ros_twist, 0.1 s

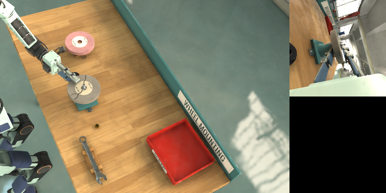R 423 -72 95, 31 -95 -1, 0 -1 100, 34. Camera 108 -882 1324, 38 40 -83, 84 -53 13

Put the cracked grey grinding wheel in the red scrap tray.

twist: {linear: {x: 0.000, y: 0.000, z: 0.000}, angular: {x: 0.00, y: 0.00, z: 0.00}}
gripper: {position: 0.000}
